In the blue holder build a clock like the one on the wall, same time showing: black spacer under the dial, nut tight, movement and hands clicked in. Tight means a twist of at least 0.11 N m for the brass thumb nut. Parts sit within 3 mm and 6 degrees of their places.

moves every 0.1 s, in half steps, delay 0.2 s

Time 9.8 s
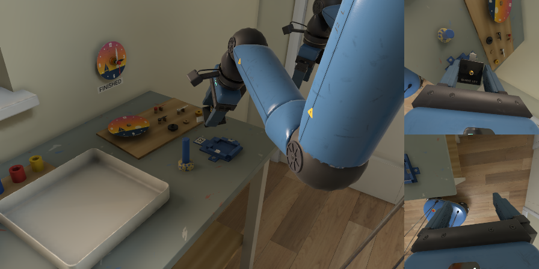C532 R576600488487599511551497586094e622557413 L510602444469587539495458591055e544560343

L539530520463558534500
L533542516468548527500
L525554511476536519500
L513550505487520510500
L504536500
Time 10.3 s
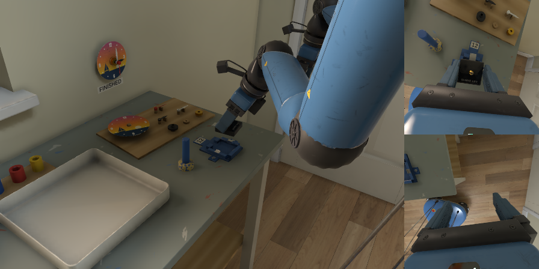C532 R576600488487599511551497586094e622557413 L521613449459587529550495586055e547558352

L501520497500500500500
hold
hold
hold
hold
hold
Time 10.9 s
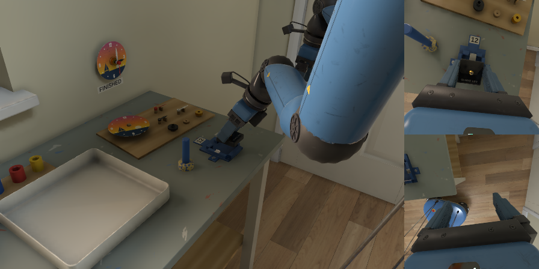C532 R576600488487599511551497586094e622557413 L522619449458587528555500583055e547558354

hold
L490514507
L482528513
L482530513
L488526508
L495522502
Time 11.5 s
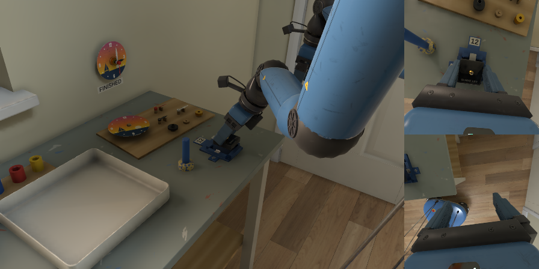C532 R576600488487599511551497586094e622557413 L519623451458587528555500583055e547557356

L500516500
hold
hold
L500500500
hold
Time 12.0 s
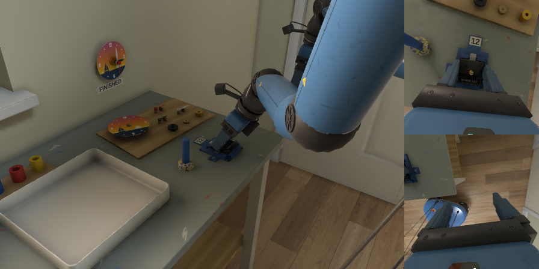C532 R576600488487599511551497586094e622557413 L518628452458587528555500583055e546556358

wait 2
L500506500
L500512500
L500520500
L500526500
L499526498
hold
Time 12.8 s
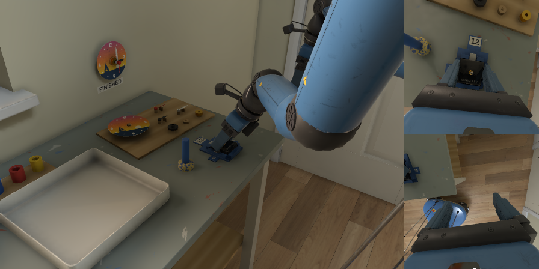C532 R576600488487598511551497586094e622557413 L518628452458586528555500583055e546556359

hold
hold
hold
L500514500
L500504500
L500498500
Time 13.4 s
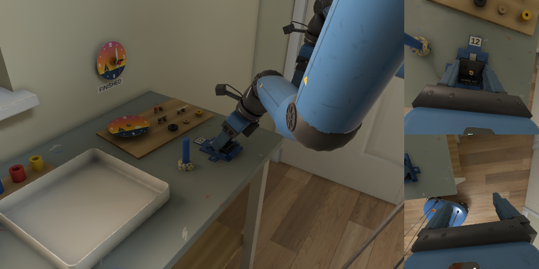C532 R576600487487598511551497586094e622557413 L518628452457586528555500583055e546556359

L500494500
L500492500
hold
hold
hold
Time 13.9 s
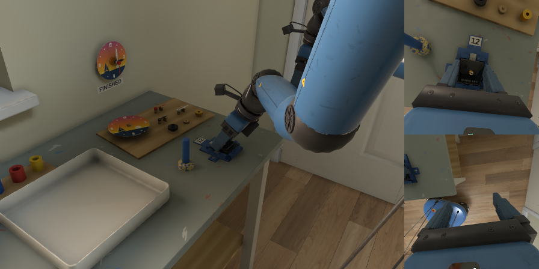C532 R576600488487599511551497586094e623557413 L518628452458587528555500583055e546556358

hold
L500496500500500500517
L500498500
hold
hold
hold
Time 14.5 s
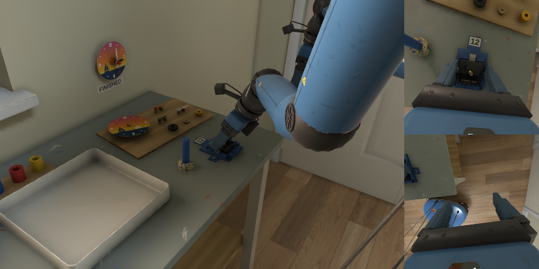C532 R576600488487599511551497586094e622557413 L518628452458586528555500583071e546556359

hold
hold
hold
L502482499
L502462499500500500504
L502442499
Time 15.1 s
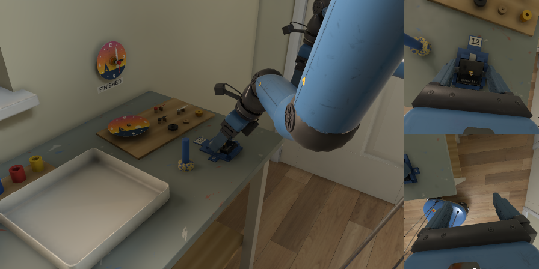C532 R576600488487599511551497586094e622557413 L518628452458587528555500583072e546556359

L500428500500502500500
L503430501506514493500
L504444505510526487500
L505454507512532484500
L505460507515534485500
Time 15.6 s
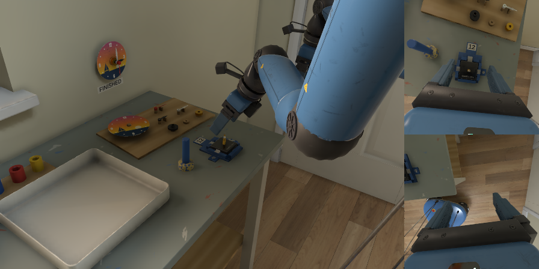C532 R576600488487599511551497586094e622557413 L519613452462587531559497581076e546558354

L504466505514530487500
L504472505511524491500
L506482504508516492500
L503488503507510495500
hold
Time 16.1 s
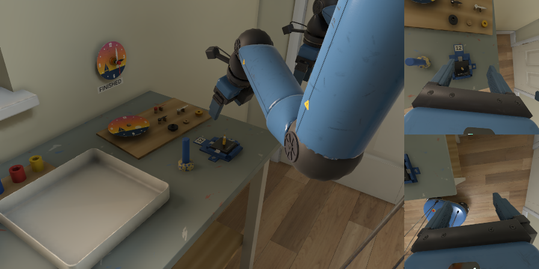C532 R576600488487599511551497586094e622557413 L520602453484586549578480560076e544560346

L499498498
L499500498500500500500
L500500500
hold
B502496501
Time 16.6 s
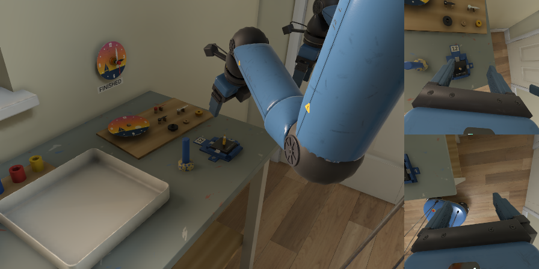C532 R576600488487599511551497586094e622557413 L520601454488584552580477555076e544560345

B506489502
B510480504
B514472505
B518465506
B521459507
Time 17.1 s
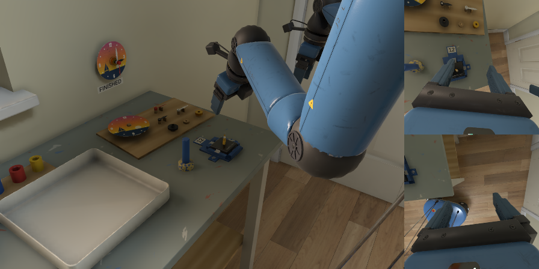C532 R577600493487598511550497587094e624557418 L522600458488584553579476556076e546560349

B524454509
B526449510
B528445511
B530442511
B531440511
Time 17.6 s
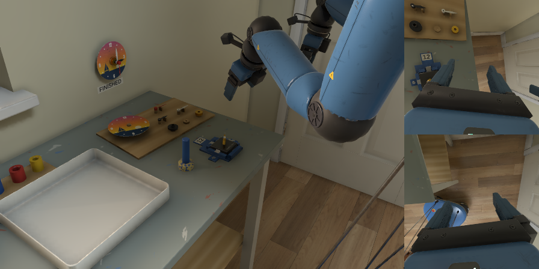C532 R586600517486599511547497588094e634557442 L532600481486584552577476559076e558560371

B531439511
B531440511
B531441511
B529443511
B527447511
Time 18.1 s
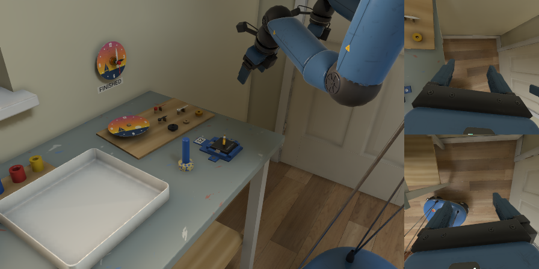C532 R596600550486599510543497590094e647557476 L544601511484584551575477562076e575560402

B525452509
B522457508
B519462507
B516469506
B512476504
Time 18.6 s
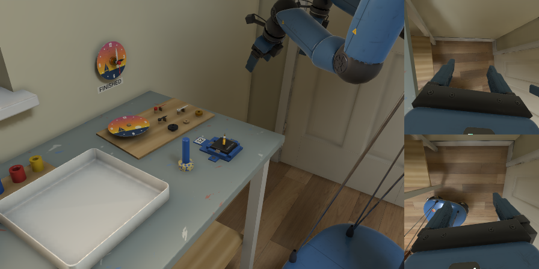C532 R603600577485599509540498592094e657557506 L552601536482585550573477565076e587560429

B508484503
B504492502
hold
hold
hold
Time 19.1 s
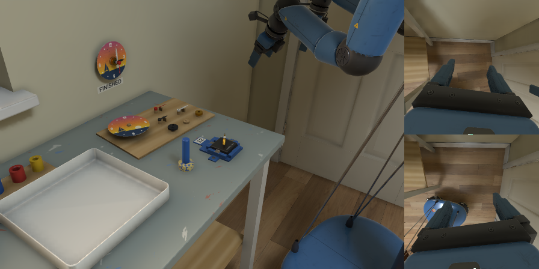C532 R605601586485599509539498592094e661557518 L555601545481585550572477566076e592560440

hold
hold
hold
hold
hold
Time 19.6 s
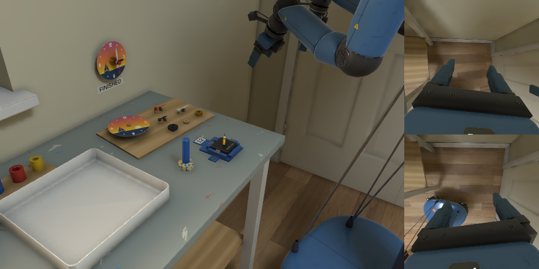C532 R605600586485599509539497592094e661557518 L554601544482584550572477566076e592560440

hold
L485500486500496500497
L469502472500490500490
L452502456498486499500
L437502441498482499491
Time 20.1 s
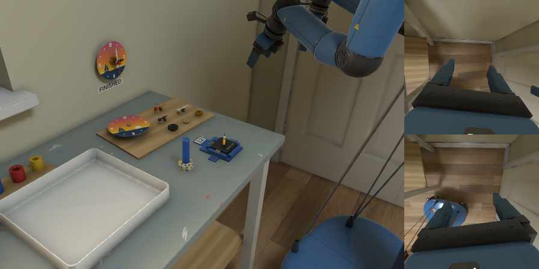C532 R605600586485599509539497592094e661557518 L552601542480584550570477567074e592560440

L425502428498476501500
L416504420498474501496
L411502418500474500500
L411502418500472500500
L411500418498470501500
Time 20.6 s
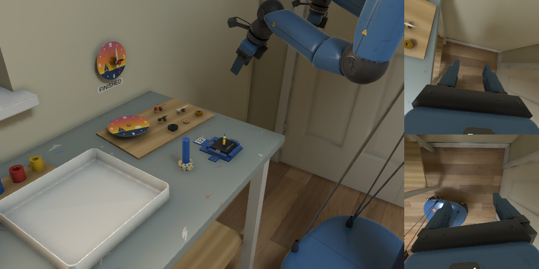C532 R605600586485599509539497592094e661557518 L533602524472585544555477580054e592561433

L413502417498470501500
L413506417496472501500
L413514415493474504500
L413524417489476505500
L416534418487478506500
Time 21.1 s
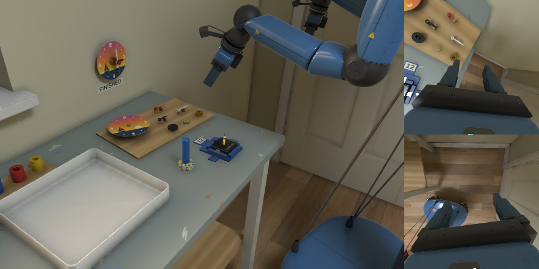C532 R605600586485599509539497592094e661557518 L508603501461586533532478592054e591561429

L419542422483480507500
L424548424479482506500
L433544436481486506500
L447540447485488504500
L468534468491492505500
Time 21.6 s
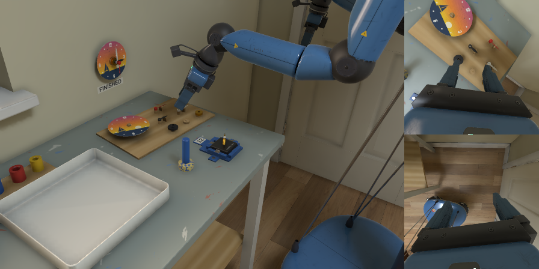C532 R605600586485599509539497592094e661557518 L487614479453587513514493599054e584560431

L485526486495496504500
L496516495
hold
hold
hold
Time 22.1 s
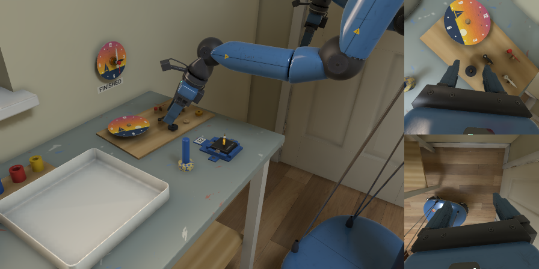C532 R605600586485599509539497592094e661557518 L480621473450587505509500600054e580559433

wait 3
L499510502500502500495
L499522504500502500492
L499528502
L497526503
L498520501
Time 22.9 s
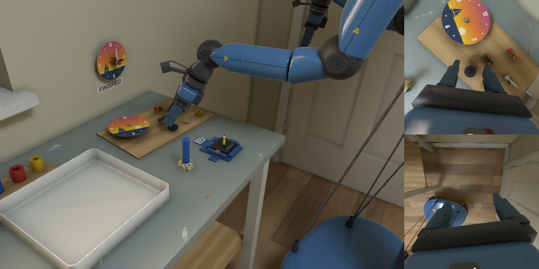C532 R605600586485599509539497592094e661557518 L480623473450587505510500599050e579559433

L500514500
L502508499
hold
hold
L500500500500500500467
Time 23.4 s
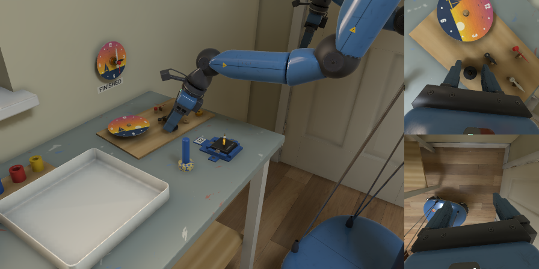C532 R605600586485599509539497592094e661557518 L480628474450586505510500599046e578559434

hold
hold
hold
hold
hold
hold
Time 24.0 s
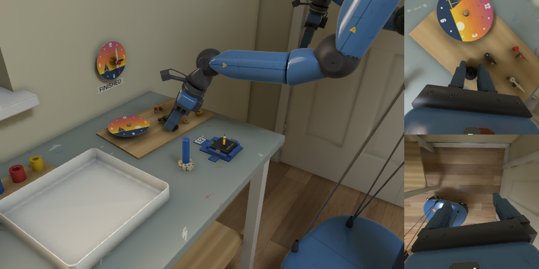C532 R605600586485599509539497592094e661557518 L480628474450586505510500599029e577559434

hold
L502482499
L505462496500498500500
L518448489500494500500
L533438478502488499500
L551432466502482499500
L564432456502476499500
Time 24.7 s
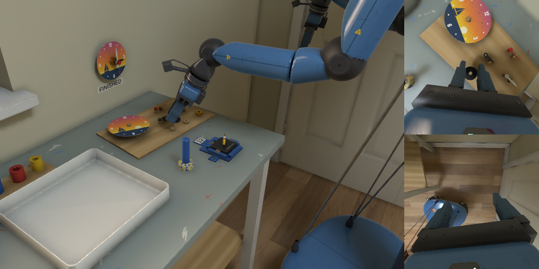C532 R605600586485599509539497592094e661557518 L483620472450586504507500600029e581560432

L577446448502474499500
L584464444502474499500
L586496444500478500500
L582524445496482499500
L570536453496486499500
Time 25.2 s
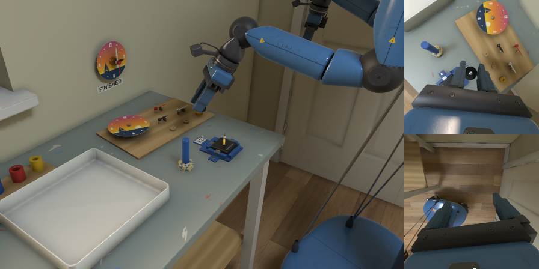C532 R605600586485599509539497592094e661557518 L502606459450587495485497599029e598562423

L554534463498490499500
L531532478498494501500
L514528492
L506516498
hold
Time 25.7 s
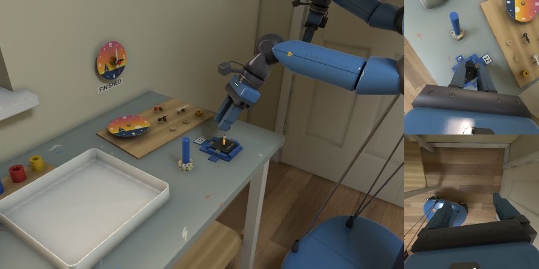C532 R605600586485599509539497592094e661557518 L517615450451586488476500597029e612560414

L500500500
hold
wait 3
L500502500
L498506499499500498500
L498510499
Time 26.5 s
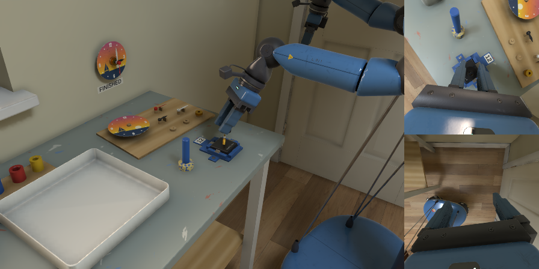C532 R605600586485599509539497592094e661557518 L517616450451586488476500597029e613560413

L500512500
L500510500
L500510500
L500510500
L500510500
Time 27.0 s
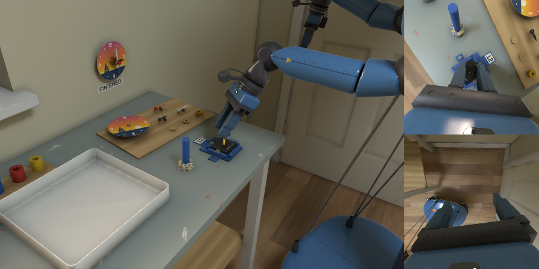C532 R605600586485599509539497592094e661557518 L517619450452587488476500597029e612560414

L500510500
L500508500
L500504500
L502504499
L502504499
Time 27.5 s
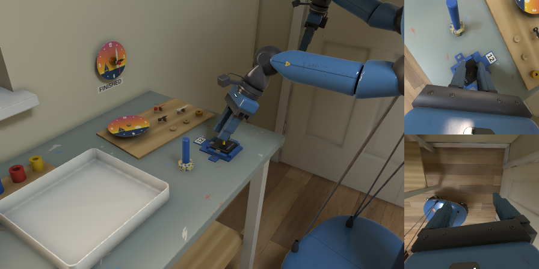C532 R605600586485599509539497592094e661557518 L517621450452587488476500597029e612560414

L500506500
L500508500
L499508498
L500510500
L500510500
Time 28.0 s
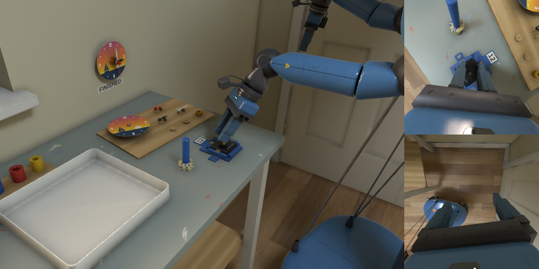C532 R605600586485599509539497592094e661557518 L517623450452587488476500597029e612560414

L500508500
L500508500
L500508500
L500506500
L500504500
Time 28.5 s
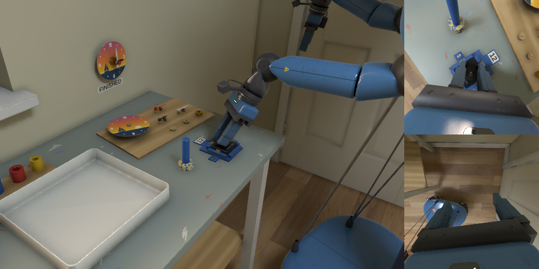C532 R605600586485599509539497592094e661557518 L517626449452587488476500597029e611561414

hold
hold
hold
L500500500500500500515
hold
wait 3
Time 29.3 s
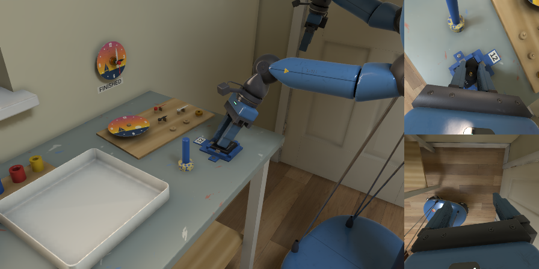C532 R605600586485599509539497592094e661557518 L517627449452587488476500597029e611561414

hold
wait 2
L500480500
L500458500501500502504
L498438501503496503500
L492428502508488506500
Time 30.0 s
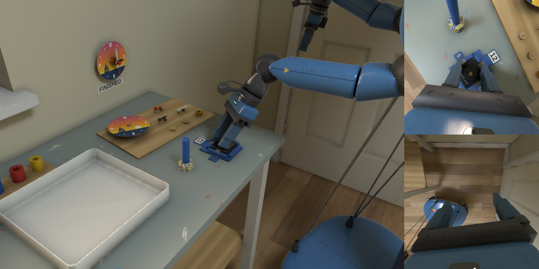C532 R605600586485599509539497592094e661557518 L517625450452587488476500597044e611561414

L477444507519474515500
L462466511532458524494
L454476513539452528500
L454476515541452528491
L456476515546454528500
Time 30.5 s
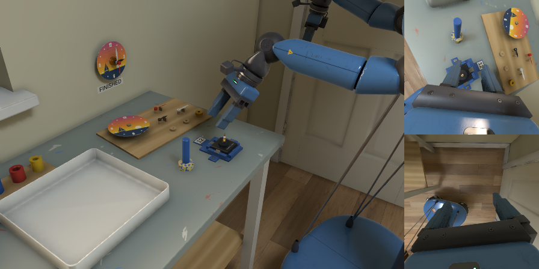C532 R605600586485599509539497592094e661557518 L512610451444582490458483589048e612560414

L456476515548456528496
L456476515548458528500
L453480516550462527500
L449490517548470528500
L441498519542478531497
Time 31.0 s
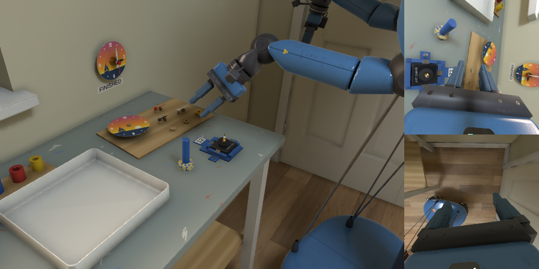C532 R605600586485599509539497592094e661557518 L499604455427568495438438548037e610561416

L433508522533486536500
L433516522525494536500
L444520521517500530500
L453520518512502526500
L459520516509504522500
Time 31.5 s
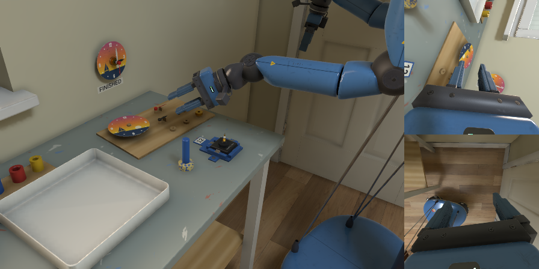C532 R605600586485599509539497592094e661557518 L481605461409541502459409508034e601562421

L465526514508504521500
L470536511507502517500
L476540509506502513500
L485534506502502508500
L495526504501502504500
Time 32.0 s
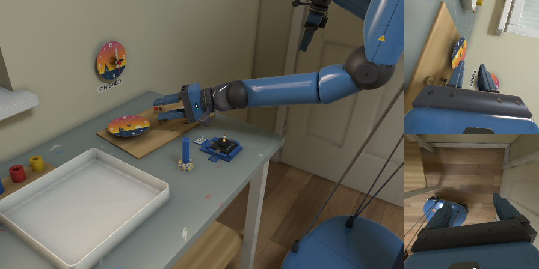C532 R605600586485599509539497592094e661557518 L472612465403524507476403503034e591561427

L500514500
hold
hold
hold
hold
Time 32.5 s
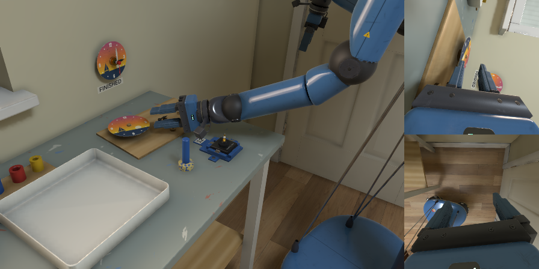C532 R605600586485599509539497592094e661557518 L470618466402520508480402502034e585561430

hold
hold
L499512502
L494524508500500500497
L488528510
L484526509501500498500
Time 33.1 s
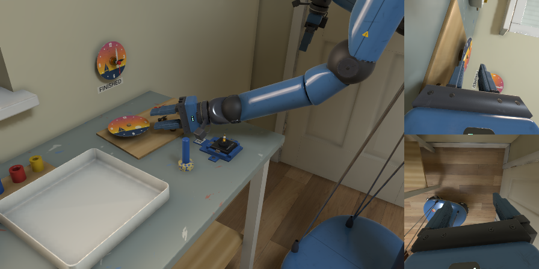C532 R605600586485599509539497592094e661557518 L469620466402521508480402502034e584560430

L479516506
L476504503
L479500500
L484500501500500500469
L490496501
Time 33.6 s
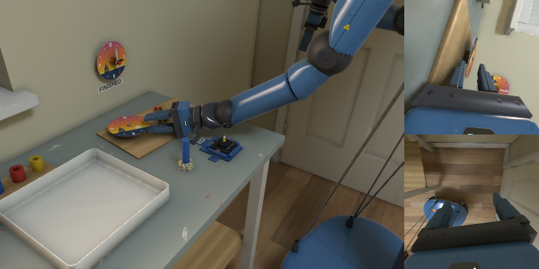C532 R605600586485599509539497592094e661557518 L464624468403521508479402501031e573557436

L496494501
hold
hold
hold
L499480498
L503458497500498500500
